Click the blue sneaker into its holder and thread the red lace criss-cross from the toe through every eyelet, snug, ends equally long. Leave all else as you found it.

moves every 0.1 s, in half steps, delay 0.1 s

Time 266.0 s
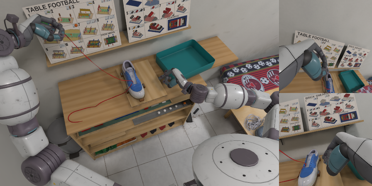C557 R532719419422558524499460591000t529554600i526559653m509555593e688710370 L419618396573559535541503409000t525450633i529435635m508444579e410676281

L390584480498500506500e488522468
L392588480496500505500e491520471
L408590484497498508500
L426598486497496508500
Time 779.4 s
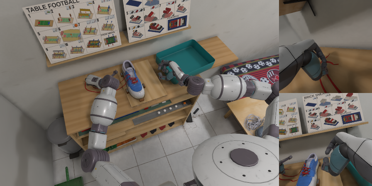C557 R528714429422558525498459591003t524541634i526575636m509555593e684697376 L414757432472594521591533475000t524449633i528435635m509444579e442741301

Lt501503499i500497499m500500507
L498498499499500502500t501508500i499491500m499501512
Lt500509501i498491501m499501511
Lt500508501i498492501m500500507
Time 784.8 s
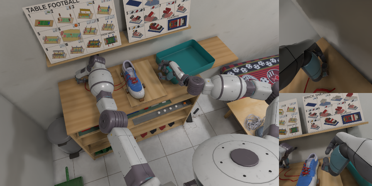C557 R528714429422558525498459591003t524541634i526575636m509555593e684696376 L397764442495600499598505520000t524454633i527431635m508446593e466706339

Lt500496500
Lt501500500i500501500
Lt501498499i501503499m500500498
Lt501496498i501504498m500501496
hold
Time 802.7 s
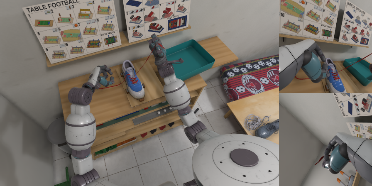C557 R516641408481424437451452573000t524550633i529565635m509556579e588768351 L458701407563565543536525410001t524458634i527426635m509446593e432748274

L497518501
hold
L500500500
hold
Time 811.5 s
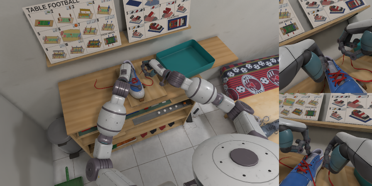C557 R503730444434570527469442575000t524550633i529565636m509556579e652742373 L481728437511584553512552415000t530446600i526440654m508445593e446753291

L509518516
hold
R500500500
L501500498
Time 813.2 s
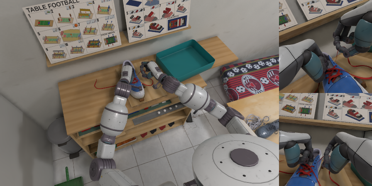C557 R501731444437568537485443581000t524550633i529565636m509556579e641753368 L482736441511584553512552416000t530446600i526440654m508445593e449757291

hold
Lt499499500
R498502499
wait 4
R497504501
R494506500
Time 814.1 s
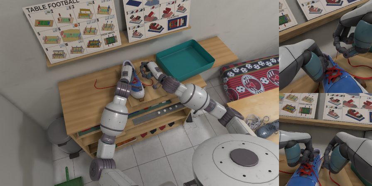C557 R501732443437568537485443580000t524550633i529565636m509556579e641753368 L482736441511584553512552416000t529445600i526440654m508445593e449757292

R494508500499500502500e498500499 Lt500499499
R494508500499500504500
R497510501495500507500
R497512501493500508500 L500502500
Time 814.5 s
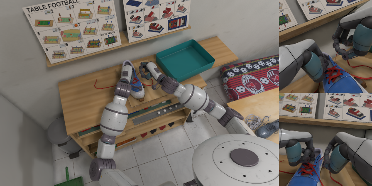C557 R499733443436567536486443581000t524550633i529565636m509556579e640754368 L482736441511584553512552416000t529445600i526440654m508445593e449756291

R499512504492500512500
R499510502493500514500
R499510502493500514500
R498510499493500513500
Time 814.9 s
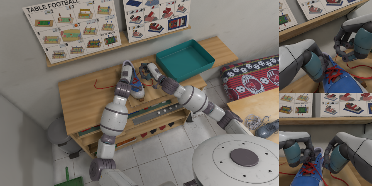C557 R499735443430564532491447584000t524550633i529565636m509556579e640757365 L482737441511584553512552416000t529445600i526440654m508445593e449756291

hold
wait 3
Lt501499500
hold
R498504499495500502500
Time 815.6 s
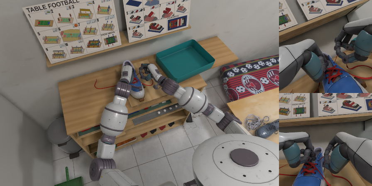C557 R499736443427561531493448585000t524550633i529565636m509556579e639759363 L482737441511584553512552416000t530445600i526440654m508445593e449756291

R496506501492500504500
R494508500490502505500
R494508498488502504500
R494510498486500503500 Lt499498499
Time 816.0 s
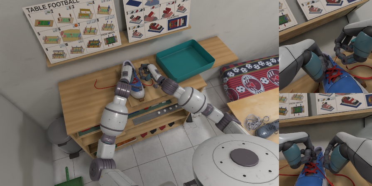C557 R497737443426561528495453588000t524550633i529565636m509556579e638760362 L482737441511584553512552416000t530445600i526440654m508445593e449756291

R494506498486500503500
R496506499488502504500
R496506499492502504500e497500501 Lt500499500
R496506499492500504500 Li500501500
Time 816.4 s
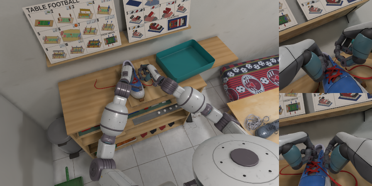C557 R496739442424561523497462592000t524550633i529565636m509556579e636761362 L482737441511584553512552416000t529445599i526439654m508445593e449756291

R496504499493500502500
hold
hold
R500500500499500502500
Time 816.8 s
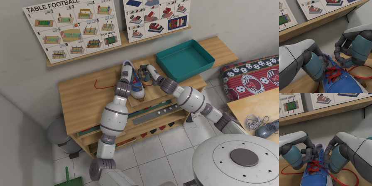C557 R496740442423561521497465594000t524550633i529565636m509556579e636760363 L482737441511584553512552416000t530444599i526440654m508445593e449757291

Li500501500
Lt500501500
hold
hold
R501502498489510500500
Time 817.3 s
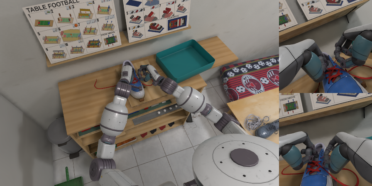C557 R496740442423560521498465594000t524550633i529565636m509556579e636761362 L482737441511584553512552416000t530445600i526440654m508445593e449757291

R501504496478522503500
R498504493473526505500
R498504493473528505500 Lt500499500
R498504493473528505500
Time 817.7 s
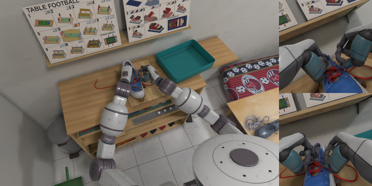C557 R496740441424561522509477597000t524550633i529565636m509556579e630764360 L482737441511584553512552416000t530446600i526440654m508445593e449757291

R498506493473528505500e444510490
R498504495475526504500
R497502497478522503500
R494502498482516502500
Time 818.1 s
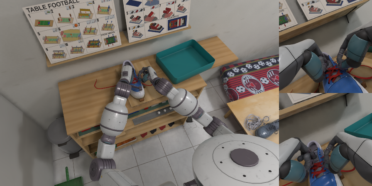C557 R496741440426562525529496596000t524550633i529565636m509556579e619767358 L482736441511584553512552416000t530445600i526440654m508445593e449756291

R494502500487512500500
hold
R498500499498502499500
hold
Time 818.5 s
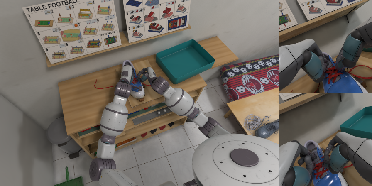C557 R495742440427564525537506593000t524550633i529565636m509556579e612767357 L482737441511584553512552416000t530445600i526440654m508445593e449756291

hold
L500496500t500499500
L499490497
L499486496
L501486496
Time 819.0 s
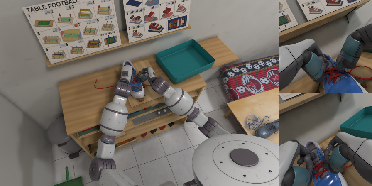C557 R495742440427564525537506593000t524550633i529565636m509556579e612767357 L482736441511584553512552416000t530445600i526440654m508445593e449756291

L503488497
L501488496
L502484494
L502478494
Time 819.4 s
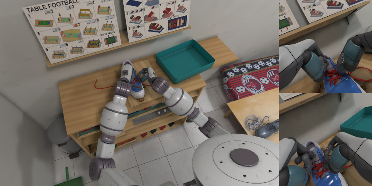C557 R495742440427564525537506593000t524550633i529565636m509556579e612767357 L482733440511584553512552416000t530445600i526440654m508445593e449755292

L501466490e485484505
L495456483
L473460473
L454476462501500498500
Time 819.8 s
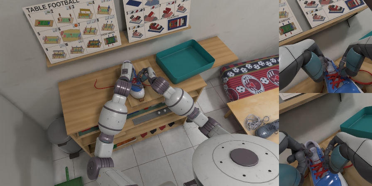C557 R495742440427564525537506593000t524550633i529565636m509556579e612767357 L482726438511584554512552416000t530445600i526440654m508445593e446753293

L448494456508494494500
L461508456517484489500
L485522459528474482500
L507530464538466477500
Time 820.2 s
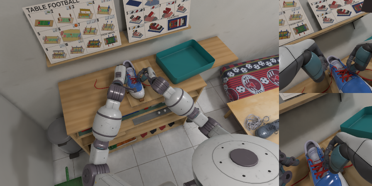C557 R495742440427564525537506593000t524550633i529565636m509556579e612767357 L473723429511580559519557420000t530445600i526440654m508445593e443756283

L517536466543460475500
L517536464543458475500e673624443
L517536464543458475500e666598445
L518534466542458477500e666578453
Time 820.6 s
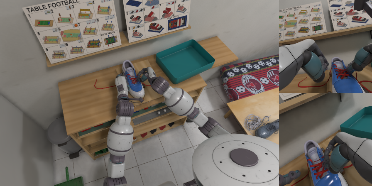C557 R495742440427564525537506593000t524550633i529565636m509556579e612767357 L474729422505559580548569446000t530445600i526440654m508445593e469781270

L514526478529470483500e629550472
Le569522491
L502502501504496499500
hold
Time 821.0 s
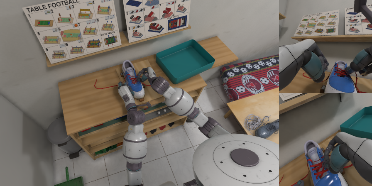C557 R495741440427564525537506593000t524550633i529565636m509556579e612767357 L476733418494542591565571472000t530445600i526440654m508445593e493791263

hold
hold
Rt501507496i501493495m500500502
Rt500500498i500501498m500499507
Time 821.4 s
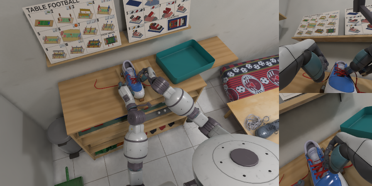C557 R495742440427564525537506593000t524550633i529565636m509556579e612767357 L476733418494541591565571473000t530445600i526440654m508445593e494792263

Rt500493500i499508500m500499511
Rt500491500i498510500m500501509
Rt500491501i497510501m500500507
Rt500496500i498505500m500500504
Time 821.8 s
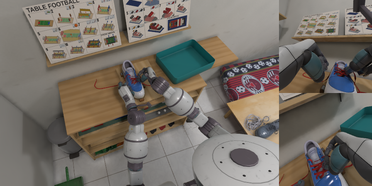C557 R495742440427564525537506593000t524545633i528571635m509555589e612767357 L475733418494541591565571473000t530445600i526440654m508445593e494792264

Rt500499500i500501500
Ri500499500
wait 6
R505492498
R512482496i500499500
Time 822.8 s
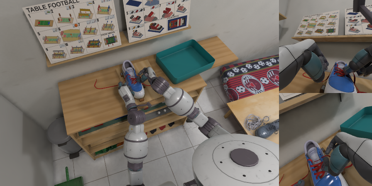C557 R495742440427564525537506593004t524541633i526575636m509555593e612767357 L476733418494541591565571473000t530445600i526440654m508445593e494792264

R513474494500494489500
R504474495501486475500t500503499i500497498m500500499
R496472499500480464500t500502500i500499500m499500500e498440559
R492476499499476455500i500498499
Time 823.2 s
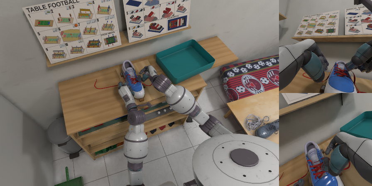C557 R497737439432570522533503594003t524541633i527574635m509555592e612763361 L476733418494541591565571473000t530445600i526440654m508445593e494792264

R492476499500474451500t500499501i500501501m500500501
R488478498500472451500t500500501
R485480499500474453500
R484484498498474453500
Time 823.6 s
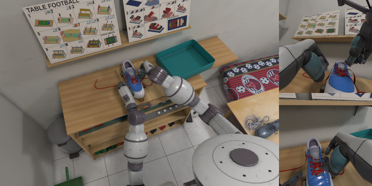C557 R496733438455589512515494599001t524542633i527574635m509554593e609749374 L476733418494541591565571473000t530445600i526440654m508445593e494792264

R484490498498476457500
R483492500499480461500e470438532
R481498500500482466500
R478500501501482467500 L500500500
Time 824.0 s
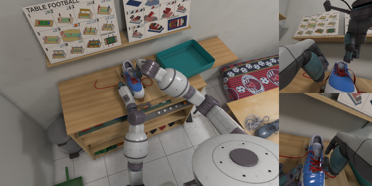C557 R494732437484598506496493600001t524543634i527574635m509555593e602735381 L475733418494541591565571473000t530445600i526440654m508445593e494792264

R477506498501480467500
R477506500499482468500e469446516
R477506498499482468500e476426525
R477504498501482468500e482414527
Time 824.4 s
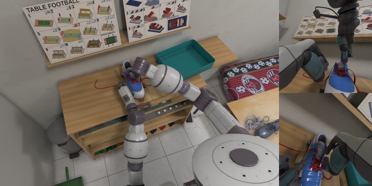C557 R491733437507600505481496598001t524543634i527574635m509555593e595724385 L475733418494541591565571473000t530445600i526440654m508445593e494792263

R485504499500486477500e487436519
Re495470509
hold
hold
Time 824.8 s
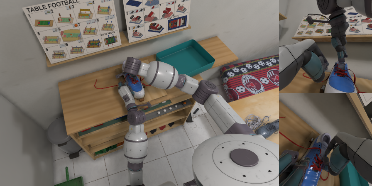C557 R488733437524597507472500596001t524543634i527574635m509555593e592711389 L475733418494541591565571473000t530445600i526440654m508445593e494792263

R499508504
R494518504
R494522506
R495520507
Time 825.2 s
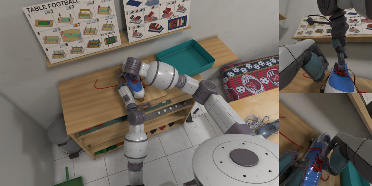C557 R488735438523597507472500596001t524543634i527574635m509555593e592712389 L476733418494541591565571473000t530445600i526440654m508445593e494792263

R498518506
R499514504
R499512502
R499510502
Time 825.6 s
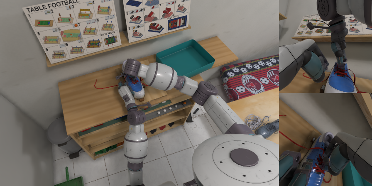C557 R487739439523597507472500596001t524543634i527574635m509555593e591714388 L476733418494541591565571473000t530445600i526440654m508445593e494792264

R500508500
R500506500
R500506500
R499506502
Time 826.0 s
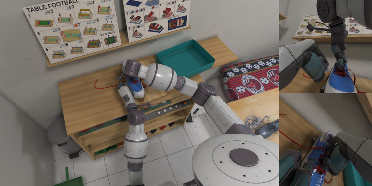C557 R487740439523597507472500596001t524543634i527574635m509555593e592715388 L475733418494541591565571473000t530445600i526440654m508445593e494792264

R499504502
hold
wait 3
Rt500503500i500497500
Rt500505500i501495500
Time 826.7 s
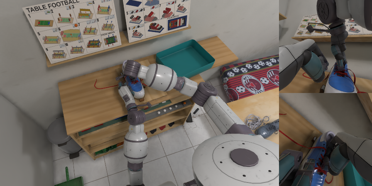C557 R487741439523597507472500596001t524543634i527574635m509555593e592715388 L475733418494541591565571473000t530445600i526440654m508445593e494792263

hold
Rt500504500i501495500
Rt500504500i500495500
Rt500504500i500495500
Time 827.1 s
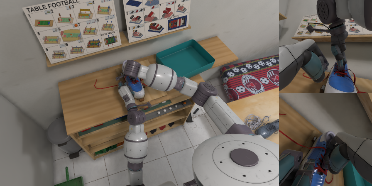C557 R487741439523597507472500596000t524548634i528568636m509555593e592715388 L475733418494541591565571473000t530445600i526440654m508445593e494792263

Rt500504499i500495499
Rt500505499i501495498
Rt500505499
Rt500502499i500498499
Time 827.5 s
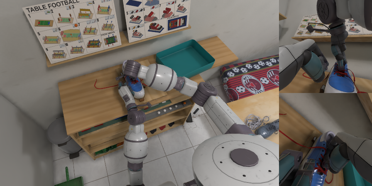C557 R487741439523597507472500596000t524550634i528565636m509555593e592715388 L475733418494541591565571473000t530445600i526440654m508445593e494792263

Rt500504497i501496497m500500498
Rt501507496i502493496m500499496
Rt501510494i502491494
R501498498m500500496
R499492496m500500496
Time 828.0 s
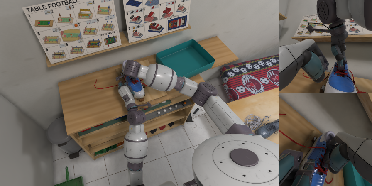C557 R487741439523597507472500596000t525550634i528565636m509554589e592715388 L475733418494541591565571473000t530445600i526440654m508445593e494792263

R499488496m500500496
R499486496m500500496
R499488496m500500496
R499488496m500500496
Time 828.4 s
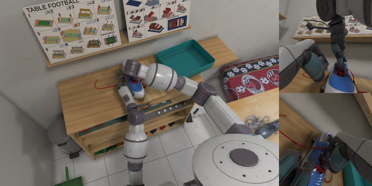C557 R487739439523597507472500596000t524550634i528565636m509554584e591715388 L475733418494541591565571473000t530445600i526440654m508445593e494792263

R499492496m500500496
Rm500501497
R500498500
Rm500501499
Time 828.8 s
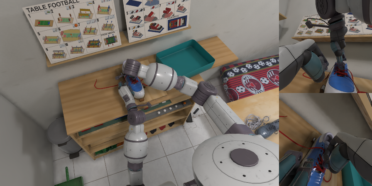C557 R487737438523597507472500596000t524550634i528565636m509555580e591714388 L475733418494541591565571473000t530445600i526440654m508445593e494792263

Rm500501499
hold
R499498497t501510494i502490494 L494492494497502497500
R496492494t501511494 L481476482493510491500e418478492
R491484490 L470462472488518487500
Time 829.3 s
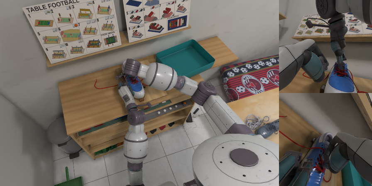C557 R487737438523597507472500596000t524550634i528565636m509556579e591714388 L475733417494542591565570472000t530445600i526440654m508445593e493791263

R486480486i502489494 L465456466486520485500
R486478486 L468456465485522484500
R488476487 L472458466485522484500
R492474487e490476505 L469456468484520486500
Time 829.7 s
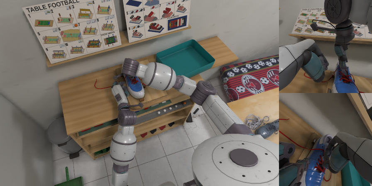C557 R484733435523597507472500596000t525551634i529565636m509556579e589712388 L470725411511549586567560457000t530445600i526440654m508445593e468783260

R497476486e499472508 L469458468484520486500
R501476490e503472510 L468456470485522484500
R501478490e504474508 L468456470485522484500
R501482492e504478506 L473464473488516487500
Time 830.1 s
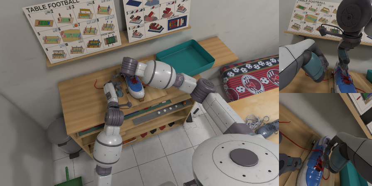C557 R484728433523597507472500596000t525550634i530565636m509556579e588707389 L465716404529556578565548441000t530445600i526440654m508445593e447770257

Re503486503 L484480486494508494500
hold
hold
hold
